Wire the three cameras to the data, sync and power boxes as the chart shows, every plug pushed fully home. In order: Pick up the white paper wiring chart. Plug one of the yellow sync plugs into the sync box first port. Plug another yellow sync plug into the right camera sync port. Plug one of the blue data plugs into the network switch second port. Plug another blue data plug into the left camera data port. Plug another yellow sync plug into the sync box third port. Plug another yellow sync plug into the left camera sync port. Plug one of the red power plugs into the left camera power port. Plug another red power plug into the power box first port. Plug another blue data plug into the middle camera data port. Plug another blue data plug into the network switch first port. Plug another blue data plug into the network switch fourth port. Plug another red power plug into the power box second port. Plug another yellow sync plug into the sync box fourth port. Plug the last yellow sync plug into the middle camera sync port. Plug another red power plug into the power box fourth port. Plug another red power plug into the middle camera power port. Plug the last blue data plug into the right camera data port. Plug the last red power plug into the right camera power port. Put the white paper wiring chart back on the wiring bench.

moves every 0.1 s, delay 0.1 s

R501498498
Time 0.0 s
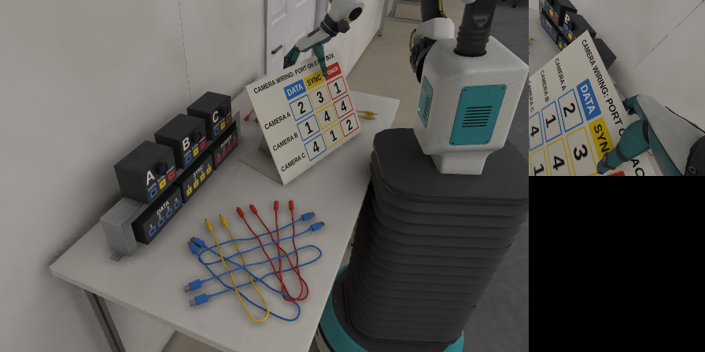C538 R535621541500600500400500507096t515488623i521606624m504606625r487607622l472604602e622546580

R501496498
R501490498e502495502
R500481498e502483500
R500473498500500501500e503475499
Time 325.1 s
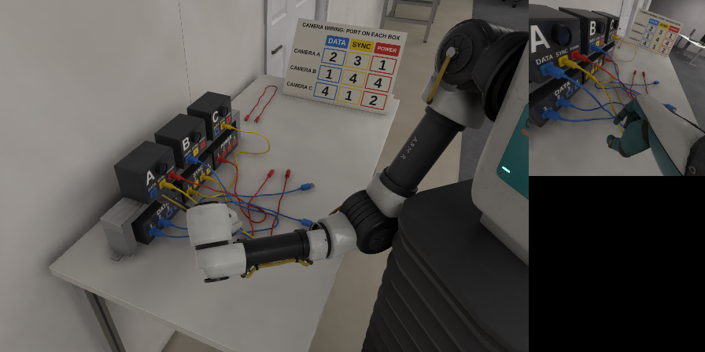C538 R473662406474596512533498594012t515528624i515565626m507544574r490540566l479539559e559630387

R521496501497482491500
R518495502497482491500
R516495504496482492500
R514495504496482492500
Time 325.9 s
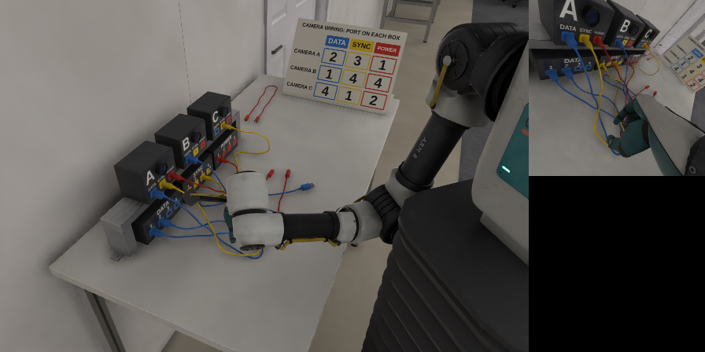C538 R485659408493600495486504599012t515528624i515565626m507544574r490540566l479539559e572634399

R509495506496481493500
R508495506497481494500
R507495506497481494500
R507495506497481494500
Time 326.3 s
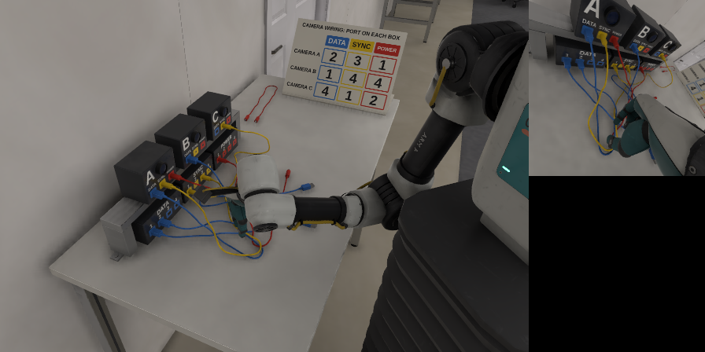C538 R489657411506599489458513590012t515528624i515565626m507544574r490540566l479539559e574633409

R507495506497481494500
R506495506497481494500
R505496506497481494500
R505496507497481495500
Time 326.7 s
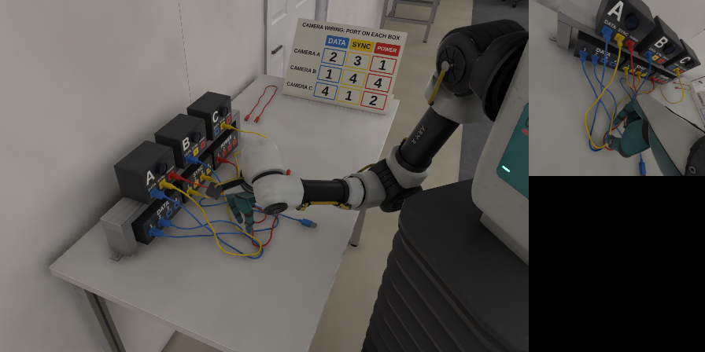C538 R491656413518598488438520576012t515528624i515565626m507544574r490540566l479539559e575630420

R505496507497481495500
R504495506496481494500
R504495506496481494500
R504495506496481494500
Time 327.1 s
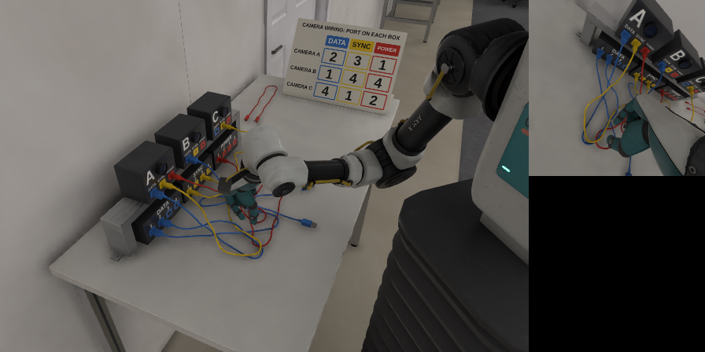C538 R492654415529595490422529556012t515528624i515565626m507544574r490540566l479539559e574623435

R504495506497482494500
R504495506497483494500
R504496505496485495500
R504497505496488495500
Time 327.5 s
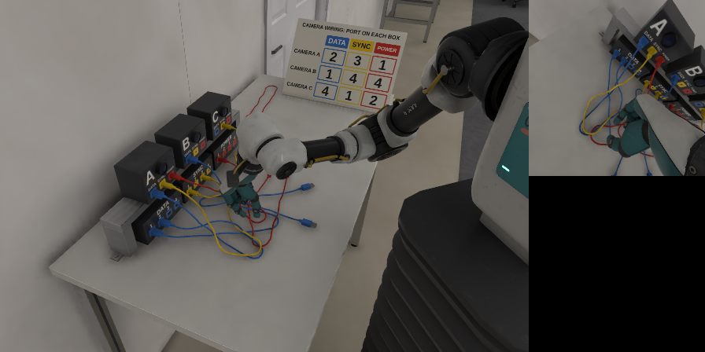C538 R493653417538592494415537537012t515528624i515565626m507544574r490540566l479539559e572614446

R503497504498493497500
hold
hold
hold
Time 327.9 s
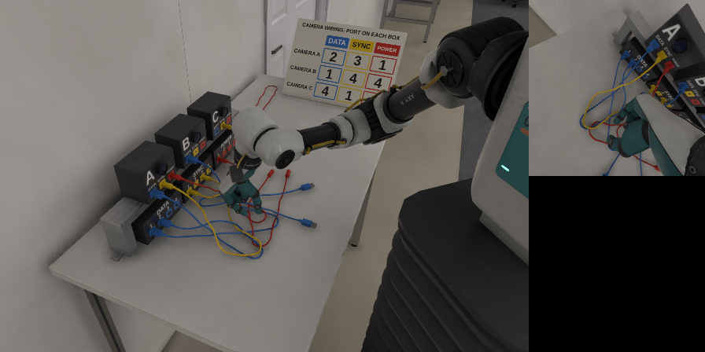C538 R494652417542591495413542528012t515528624i515565626m507544574r490540566l479539559e571611449

B498498501
B494493501
R503499503 B488487501
B482480501
B477475502
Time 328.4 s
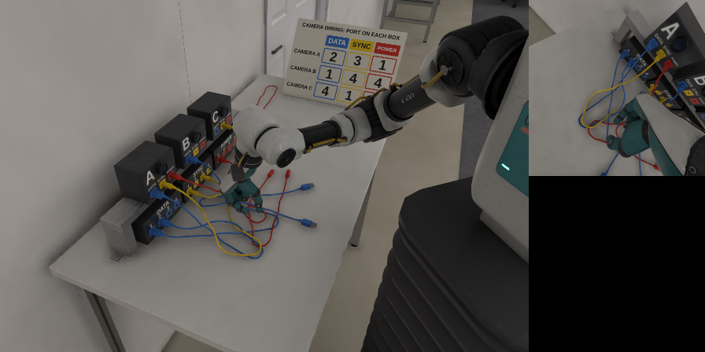C538 R495652421542591495414542528012t515528624i515565626m507544574r490540566l479539559e573610456

B475472502
R503498504500500501500 B474472502
B475473502
B479476502
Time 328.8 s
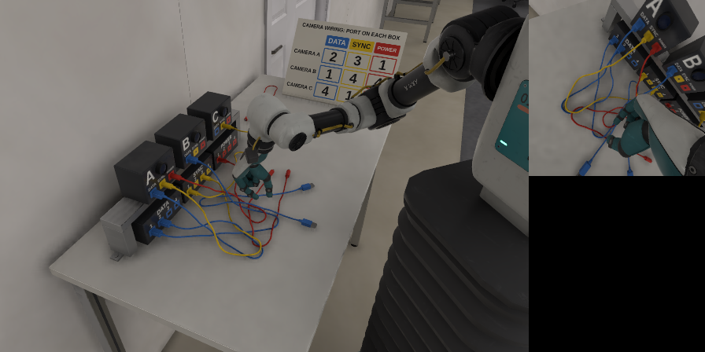C538 R503652437542591495413541527012t515528624i515565626m507544574r490540566l479539559e579611470

B484481502
R501499500 B490488501
R501499499500500500500
R502499499
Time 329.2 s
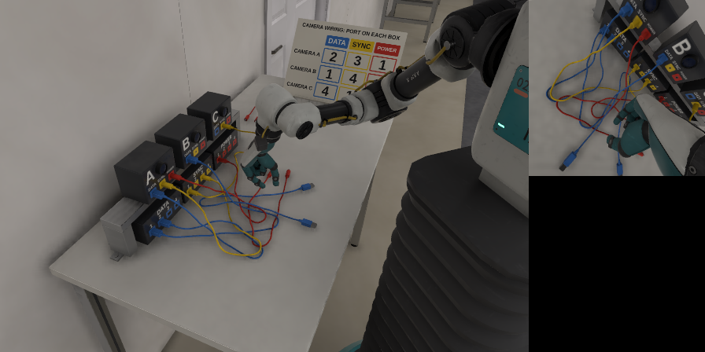C538 R505652444542591495413541526012t515528624i515565626m507544574r490540566l479539559e581612475

R502499499
hold
hold
hold
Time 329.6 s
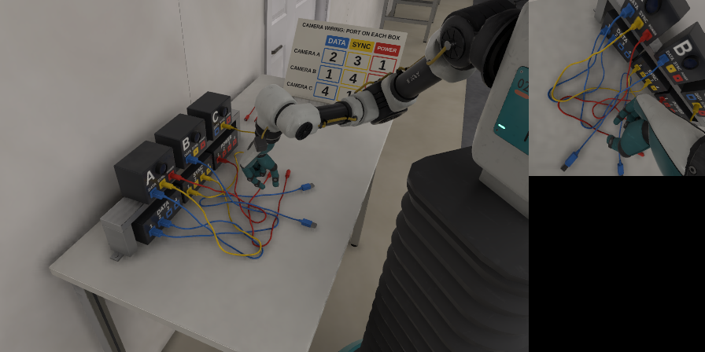C538 R504652442542591495413542526012t515528624i515565626m507544574r490540566l479539559e581611476

hold
hold
hold
R503498502499496499500
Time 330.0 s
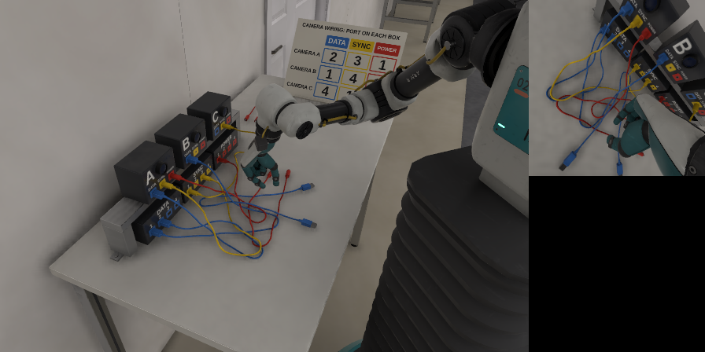C538 R505653443542591495413542526012t515528624i515565626m507544574r490540566l479539559e581611476

R504497504498492497500
R504496506497487496500
R504496506496485496500
R504496506494483495500
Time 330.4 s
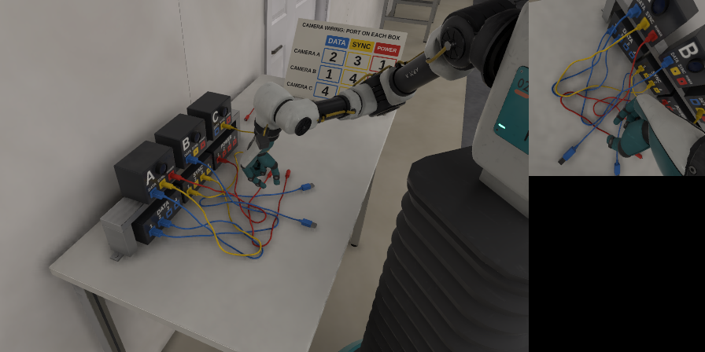C538 R505652444547588498412547511012t515528624i515565626m507544574r490540566l479539559e579605481

R505496505493483495500
R505496504492483496500
R506497504492483496500
R506497504491483497500
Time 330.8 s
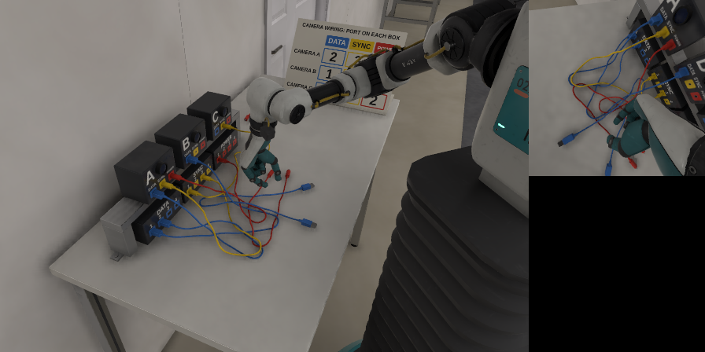C538 R506651444553584502417553485012t515528624i515565626m507544574r490540566l479539559e576596487

R506497503490483498500
R506497503489484498500
R506497502488484499500
R507497501487485500500
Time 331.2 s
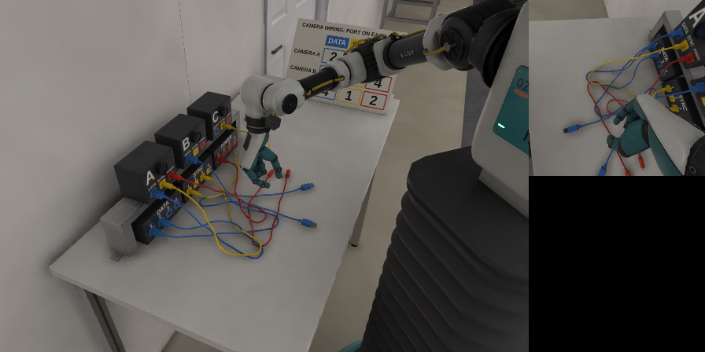C538 R507651444556583502425552458012t515528624i515565626m507544574r490540566l479539559e574588491

R508497501487485500500
R508497501487486501500
R508497500486487502500
R509497499485487503500
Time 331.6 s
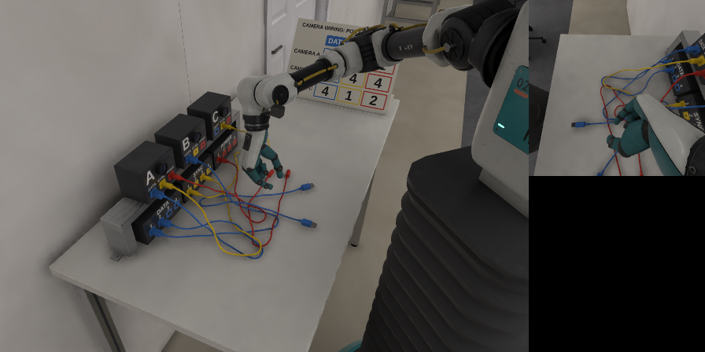C538 R508651443556583499434543438012t515528624i515565626m507544574r490540566l479539559e572583493

R510498498484487503500
R511498498484488504500
R511499497484489504500
R513501496484490505500
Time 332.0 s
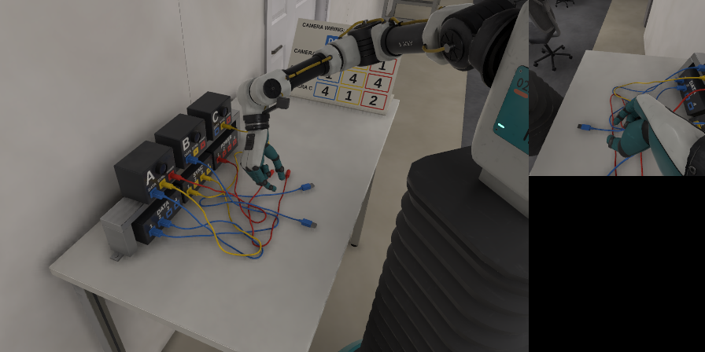C538 R511651441553584489447523418012t515528624i515565626m507544574r490540566l479539559e572580494

R515504495484491505500
R519511493485492504500
R521518491488494504500
R521523491493497503500
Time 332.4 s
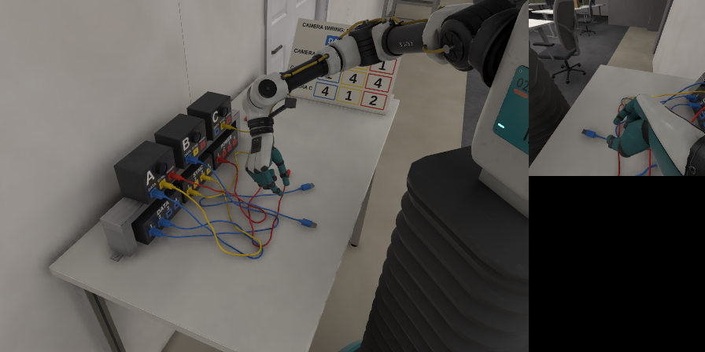C538 R515654438551584479455504411012t515528624i515565626m507544574r490540566l479539559e574585493

R519522493
R513514496
R507505499500500500500
hold
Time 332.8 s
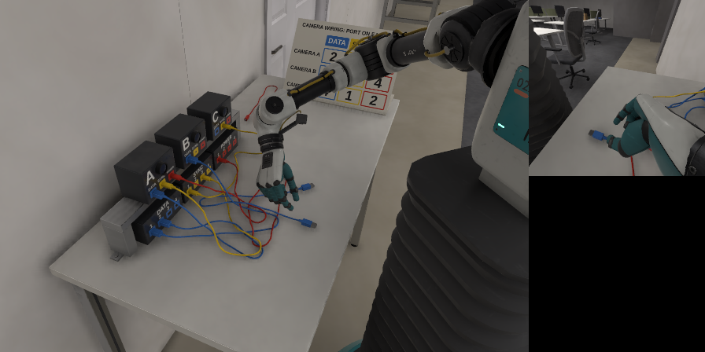C538 R520662435550583476456500410012t515528624i515565626m507544574r490540566l479539559e578590491

hold
hold
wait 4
R503498502
hold
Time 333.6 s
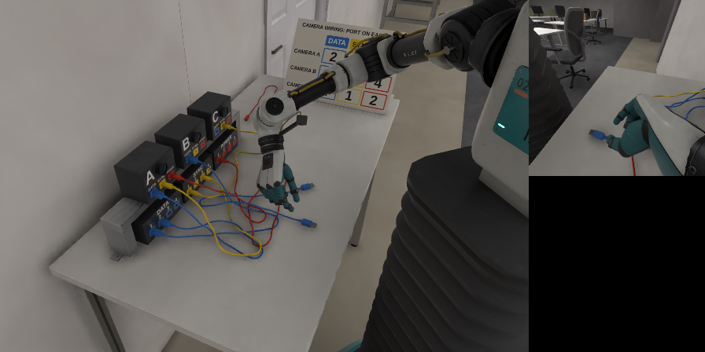C538 R520662435550583476457500410012t515528624i515565626m507544574r490540566l479539559e578590491

hold
hold
R513509496
R521519493
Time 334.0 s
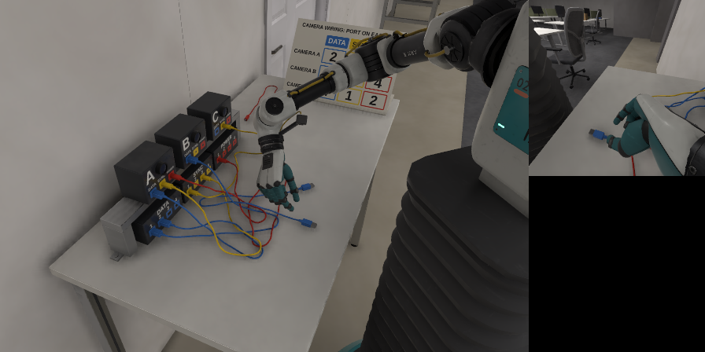C538 R521663435550583476457500410012t515528624i515565626m507544574r490540566l479539559e578591491

R524524491500501500500
R518520494
R511516496
R505512499
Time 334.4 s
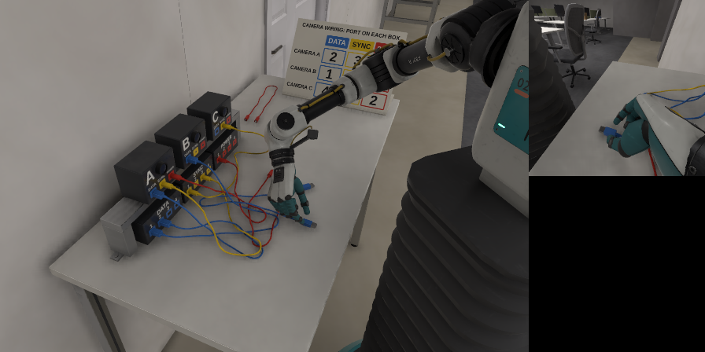C538 R528672432550583476456500410012t515528624i515565626m507544574r490540566l479539559e584598488

R502508500
R501504501
hold
hold
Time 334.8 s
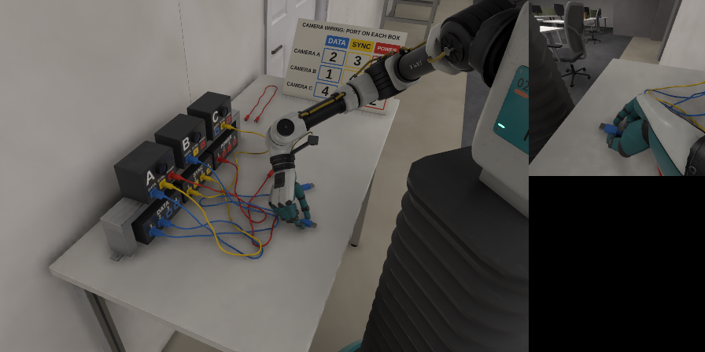C538 R528674432550583476456500410012t515528624i515565626m507544574r490540566l479539559e585601486

Rt500501500
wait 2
Rt499505500i500494500
hold
Ri501493500
R503500501t500505500i501493500
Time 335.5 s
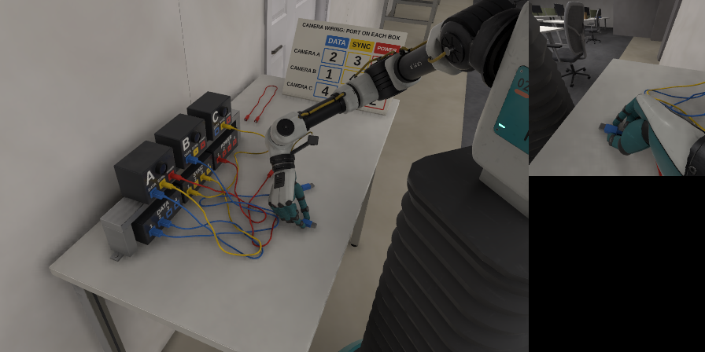C538 R528674432550583476456500410006t515532625i515560626m507544574r490540566l479539559e585601486

Rt500502500i501496500
Rt500507498i501491497r500500499
Rt501515495i503485494m500500497r500500497l500500498
Rt501521492i503480491l501500497
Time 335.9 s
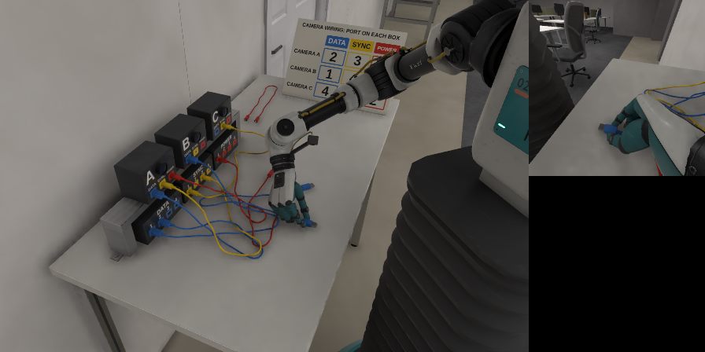C538 R528675432550583476456500410003t516533625i517557626m507544572r490540564l479539558e585601486

Rm500500497r500500497
Ri503480492m500500497r500500497l501501497
Ri504480492m500500497r500500497
Rm500500497r500500497l500500498
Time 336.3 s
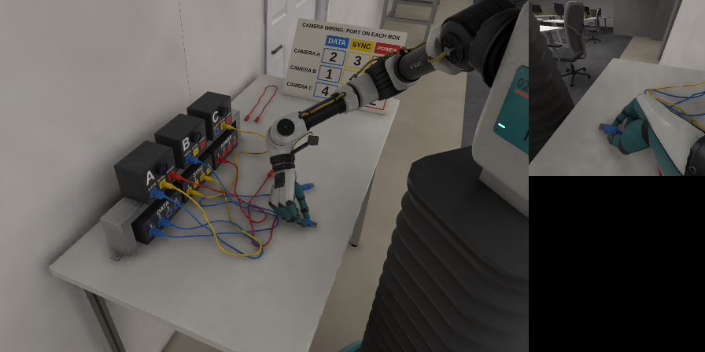C538 R528675432550583476456500410003t516534624i518558626m507544568r490540561l479540555e585601486

Rm500500497r500500497l500500498
Rt501518494i499481492m500500497l500500498
Rt502520493i497479491m500500497r500501498l500501498
R502500500500500501500t503520493i499479491m500500497l500501498
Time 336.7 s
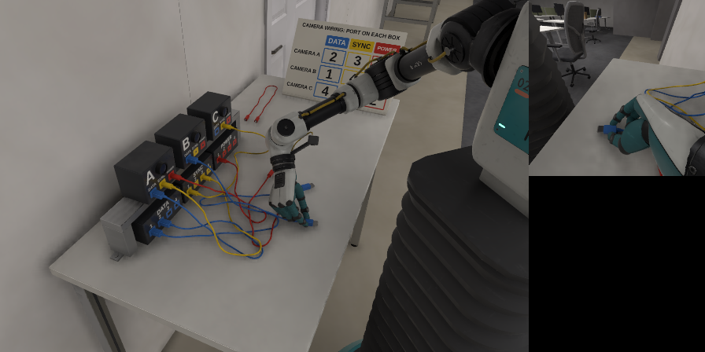C538 R528675432550583476456500410002t515534624i521557626m507544565r490540558l479540553e585601486

Rm500501498r499501498
Rt504520493i493480490m500501498r499501499l500501499
R502500501
Rt506520493i497479491r500502499
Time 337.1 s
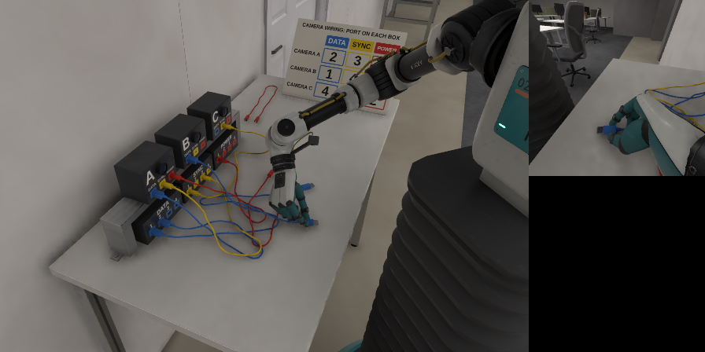C538 R528675432550583476456500410003t515534624i518557626m507545563r490542557l478541551e585601486

Ri502480492
Ri501481492
Rt503515495i496484493
Rt504516495i498483493
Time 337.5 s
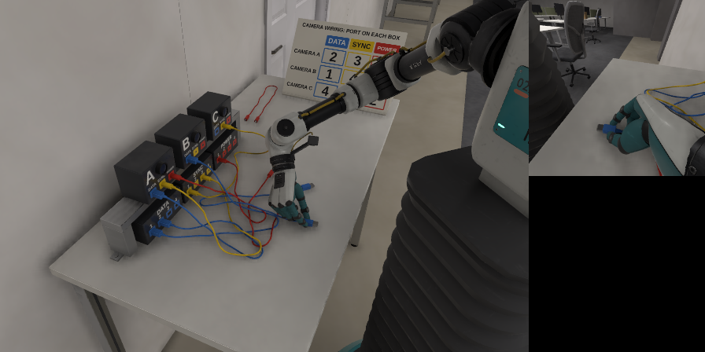C538 R528675432550583476456500410003t519533624i516557626m507545562r490543556l478541551e585601486

Rt502512497i502490497
Rt500513496i502489496
Rt499515495i502487495
R502497501t499518494i502484494
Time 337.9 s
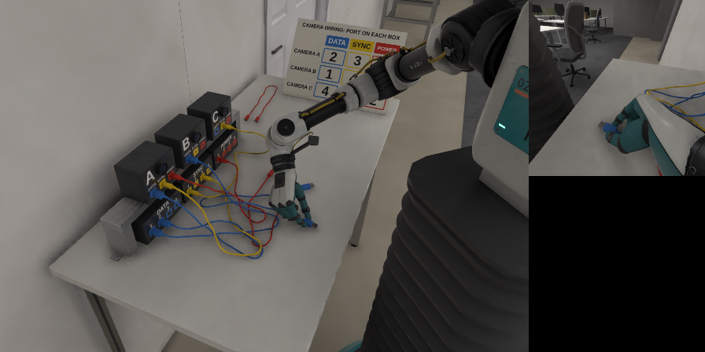C538 R528675432550583476456500410003t519533625i516558626m507545562r490543556l478541551e585600486

R503494501t500519493i503482493
R502486501t500517494i503484494
R502477501t500511497i502489497
R501471502503502499500t499509497i502490497
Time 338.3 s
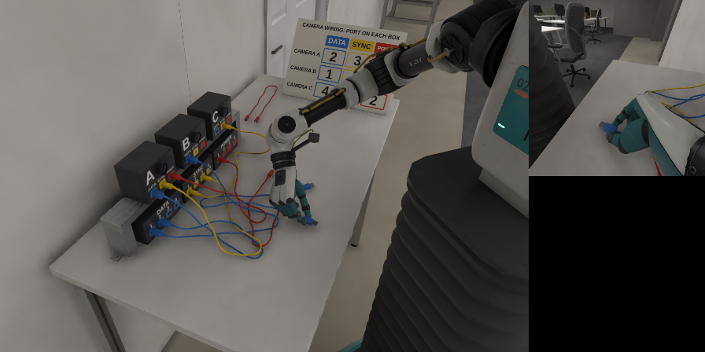C538 R528670432549583476456500410003t519534624i516558626m507545562r490543556l478541551e583595490

R500470504508504497500
R497475505512507495500
R495484506515510494500t499511497i501488496
R495491506516512495500
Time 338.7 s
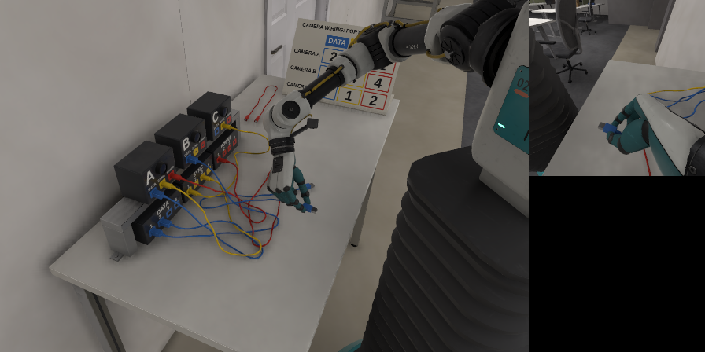C538 R525661434554583485448519417004t517533624i516558626m507545562r490543556l478541551e578581495

R495495506516513495500t500510497i502490496
R496496506516513496500
R496497506516514496500
R496497506515515497500i501489497
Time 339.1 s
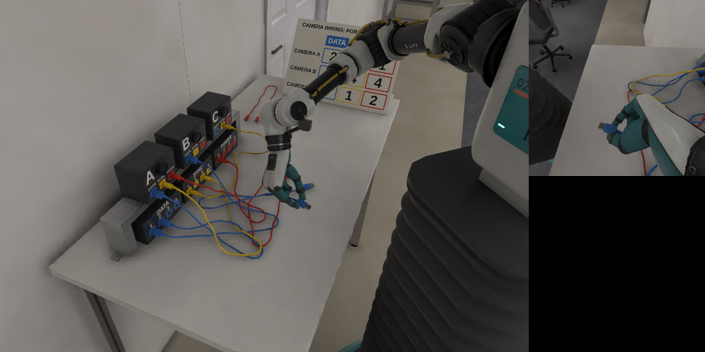C538 R523661436556582492437536431004t517533624i517558626m507545562r490543556l478541551e579583495

R496497505514516498500
R496498505513517499500
R497498504513517499500
R497498503512518500500
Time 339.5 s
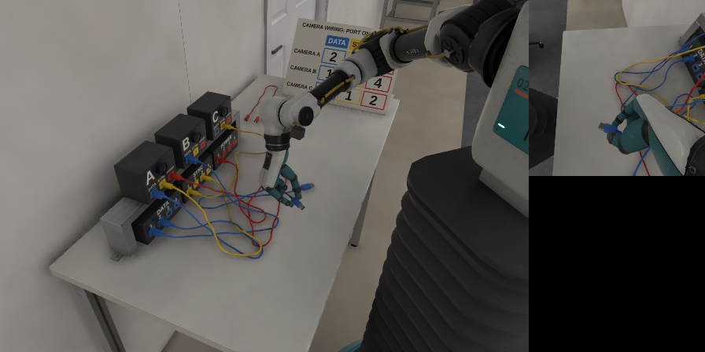C538 R520661437557582494426549454004t517533624i516558626m507545562r490543556l478541551e581589492

R498498502512518500500i502488496
R498499502511519500500t500509497i502489496
R498500502510519501500t500510497i502488496
R498500501509519501500t500513496i502487495
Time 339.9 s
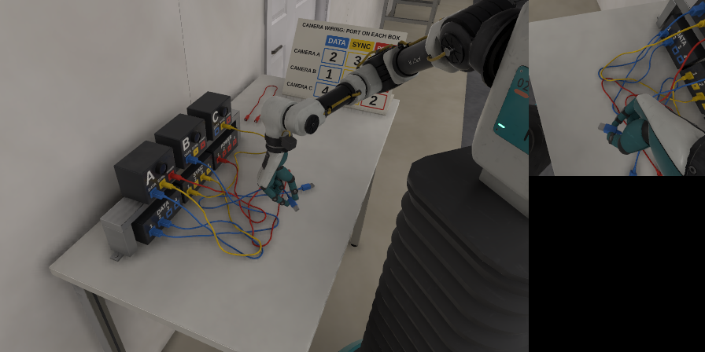C538 R517661437556583491418554482004t516533624i516558626m507545562r490543556l478541551e584599487

R497500500508519501500t500511497i501489496
R498500499507519501500t501513496i502487495
R498501499507520502500t501515495i502485494
R498501498507520502500t501510497i502490497
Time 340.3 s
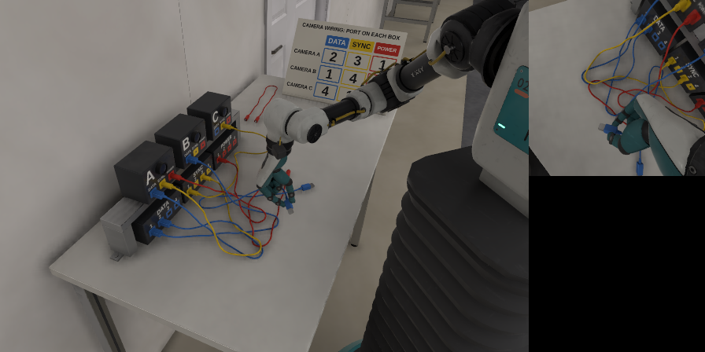C538 R515662435551585484416553514004t516533624i516557626m507545562r490543556l478541551e587609479

R498501497506520501500
R498501497505520501500t501512497i502488496
R498502497504520501500t500510497i501490496
R498502496504520501500
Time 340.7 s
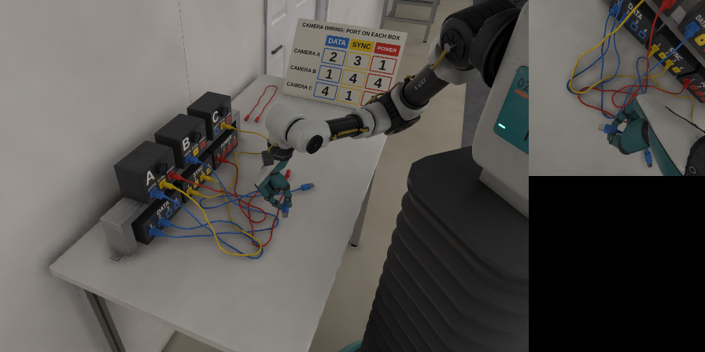C538 R513662434545586477422551536004t516533624i516558626m507545562r490543556l478541551e589619468

R497502495504520500500
R497501495503521500500t502510497
R497501495503521501500
R496502495502521501500
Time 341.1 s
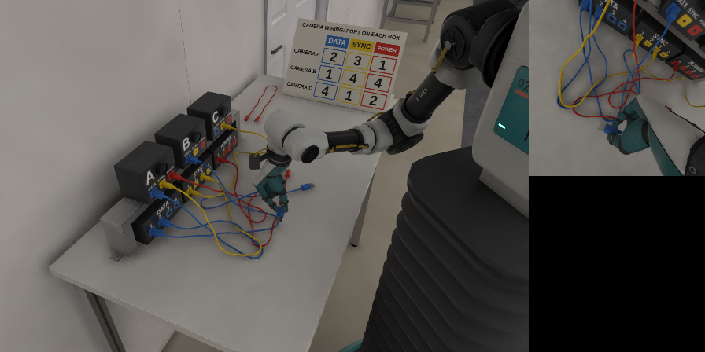C538 R511663431537588469435548559004t516533624i516558625m507545562r490543556l478541551e588625458

R496502494502521501500
R495502493501520502500
R494502493501521503500
R493502493501521503500
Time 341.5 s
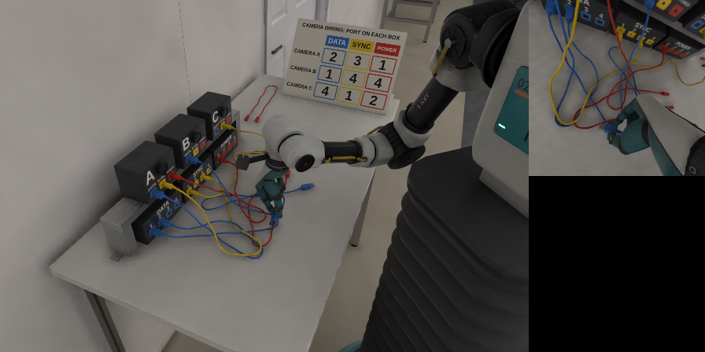C538 R508664428523589461456546577004t516533624i516558625m507545562r490543556l478541551e587629449

R492501494502521503500
R492501494502520504500
R491499493502520505500
R490499493503520505500
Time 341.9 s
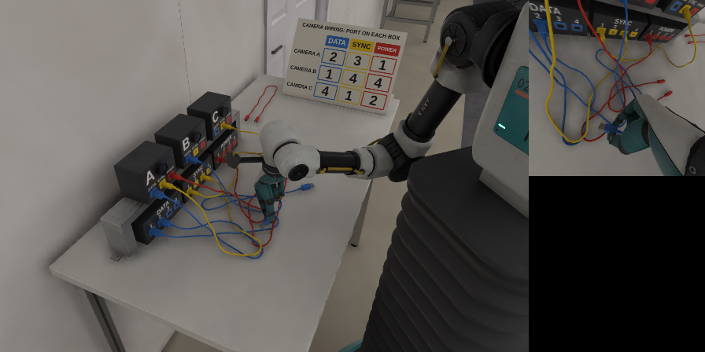C538 R503665425507591458477542588004t516533624i516558625m507545562r490543556l478541551e586632440

R489499494505520505500
R488500496506519505500
R487500497507519506500
R486500498508519507500
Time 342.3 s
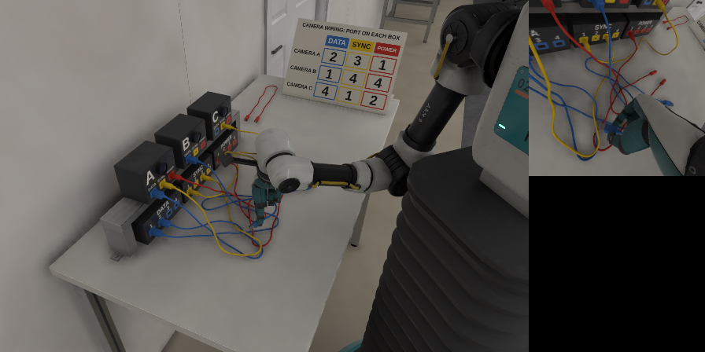C538 R497665424492593465496535594004t516533624i516558625m507545562r490543556l478541551e582633429

R485500498509518507500
R484500499509517507500t500510497i502490497
R482500501510517508500
R481501502511516508500
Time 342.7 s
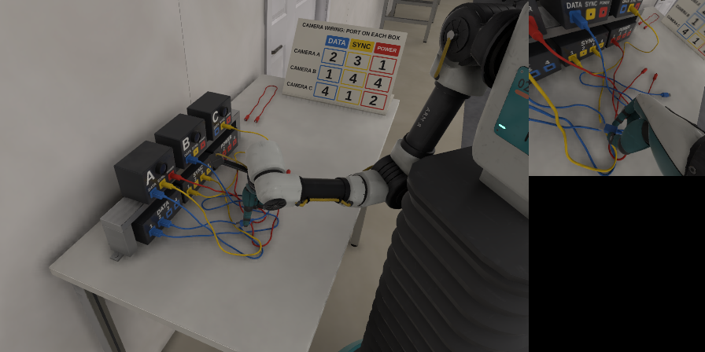C538 R490665424477595480517524596004t516533624i516558626m507545562r490543556l478541551e578633419

R479500504512515508500
R477501505513514509500
R474501508514514510500
R471502510513511511500t501511497i501488496
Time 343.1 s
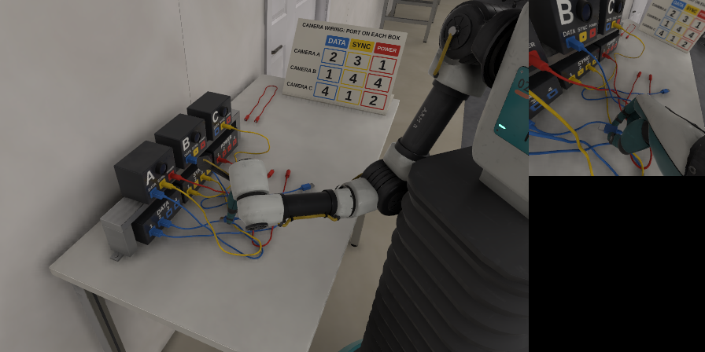C538 R478666428462592506536509593004t515533624i516558626m507545562r490543556l478541551e570630413

R466502514513508512500t501510498i501489497
R466503516512505511500t501511497i501488496
R468504516510503510500t502513496i502487495
R474505514506501507500t502515495i503485494
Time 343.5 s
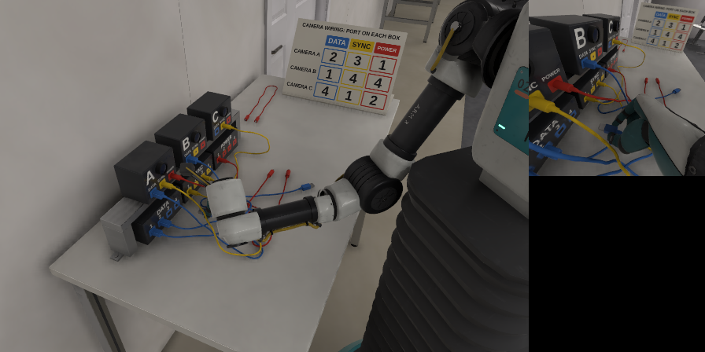C538 R465667434452585521541501591004t515533625i516558626m507545562r490543556l478541551e560626411

R479506511t501517494i503482493
R487504507t501519493i503480492
Rt502521492i504479491
Rt501515495i503484494
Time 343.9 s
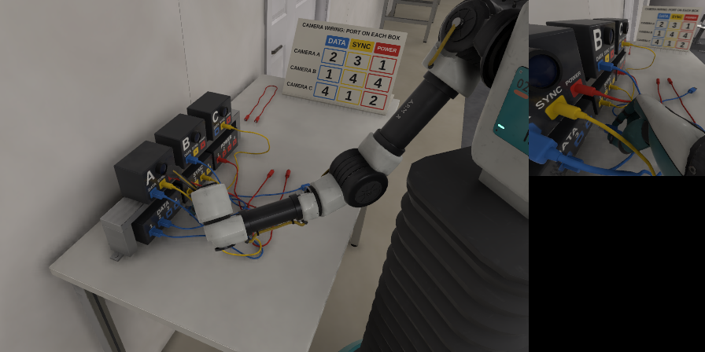C538 R458669437450583523541500591003t515534624i516558626m507545562r490543556l478541551e554623412

R503498500t500509498i502489497
hold
hold
Rt501511497
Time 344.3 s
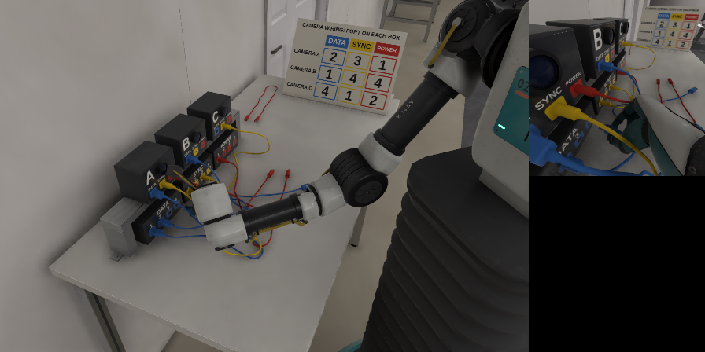C538 R458669437450583523541500591004t515533625i516558626m507545562r490543556l478541551e554623412

R501498500500501500500
R497498502501503500500
R494498503502504501500
R493498504
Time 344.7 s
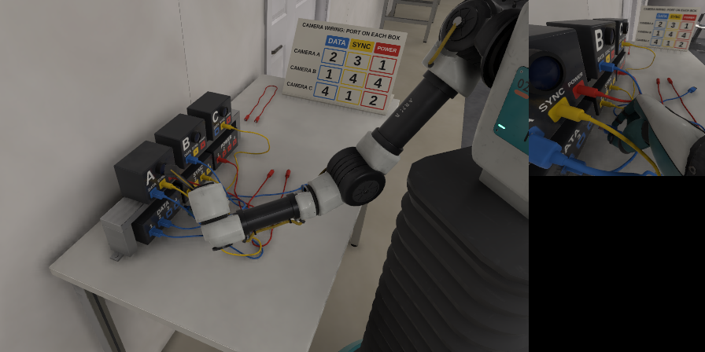C538 R456669438450583525544499590004t515533625i516558626m507545562r490543556l478541551e551621411

R495498503
R497498503
R499498502
R500498502
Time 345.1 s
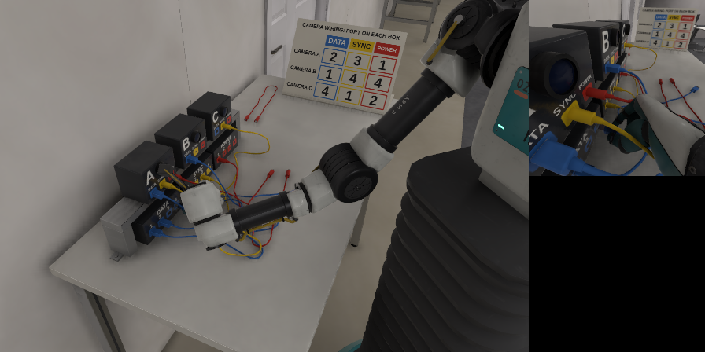C538 R454669439450583526545499589004t515533625i516558626m507545562r490543556l478541551e548619411

R499498501
R499498501
R499498502
hold
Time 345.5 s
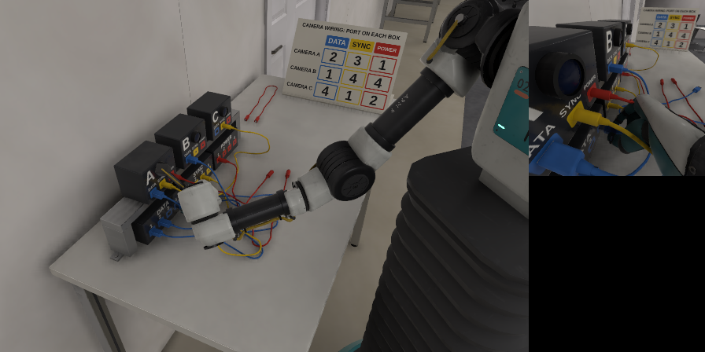C538 R452669440450583526545499589004t515533625i516558626m507545562r490543556l478541551e547617411

hold
Rt501514496i502486495
Rt502521492i504478491m500500501r500500501
R501497500t504531486i506469484
R500497501t505538481i508462478
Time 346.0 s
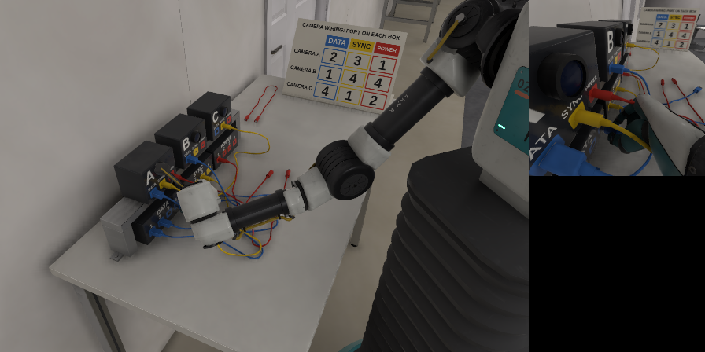C538 R452669440450583526545499589003t515534624i516558626m507545563r490543556l478541551e546617411

R500497501t506540479i509459475r500500499
R499497501
R498497501t507540478
R498497502i509458474
